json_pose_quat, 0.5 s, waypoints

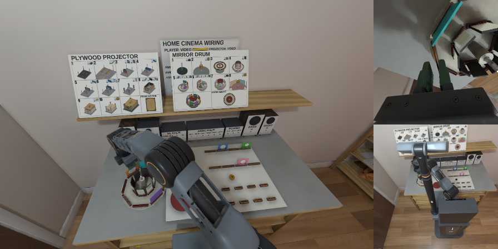R 474 397 137, 1 0 -100, -75 -67 -1, 15. Base. Head -6 39. Camera 25 159 740, 77 -8 -63, -10 -100 0
{"arm": {"position": [0.474, 0.397, 0.137], "rotation": [0.001, -0.912, 0.409, -0.004], "gripper": 0.015}, "base": [0.000, 0.000, 0.000], "head": [-0.100, 0.682]}

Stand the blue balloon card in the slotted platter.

{"arm": {"position": [0.525, 0.211, 0.139], "rotation": [0.010, -0.849, 0.529, -0.014], "gripper": 0.039}}
